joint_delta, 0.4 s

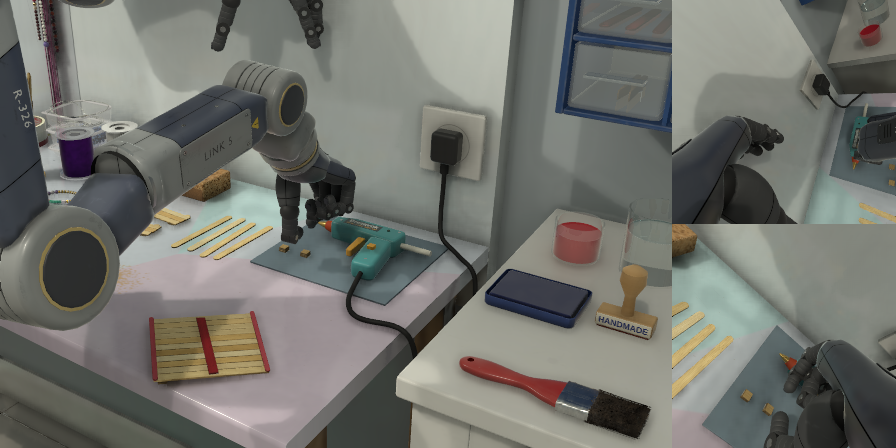R joints 4 15 -49 87 15 -60 -6, 410 82 751, 0 0 -100, 63 78 0, 11, tips 18 29 106, 18 65 108, 6 44 74, -10 40 66, -21 39 60. L joints 66 55 -82 136 37 -98 51, 383 192 969, 0 0 -100, -100 0 0, 96, tips 15 12 123, 21 -106 124, 4 -106 125, -13 -107 122, -28 -104 102. Torso joints 577. Camera 239 -812 1199, 20 88 -43, 97 -22 1

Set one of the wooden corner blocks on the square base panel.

R499497500485501517497501t500500500i500499500m500500499r500500500l500501499 L500500500499500500500500
